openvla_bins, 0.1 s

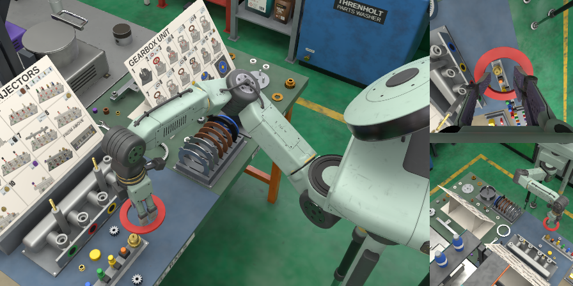R -184 164 1116, 2 64 77, 63 59 -51, 49. Base. Camera 1143, -1 -64 -77

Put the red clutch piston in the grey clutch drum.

128 128 128 128 128 128 104 128 128 128
